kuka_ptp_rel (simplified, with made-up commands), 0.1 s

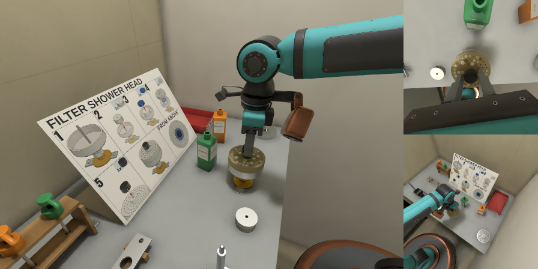R joints 2 -12 114 0 78 163, 526 -18 135, 0 0 -100, 26 -97 0, 35. Camera 430 411 458, 41 -73 -56, -88 -48 -1

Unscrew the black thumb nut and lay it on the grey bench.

PTP_REL {A1 -0.09, A2 -0.04, A3 0.03, A4 -0.08, A5 -0.01, A6 0.32}
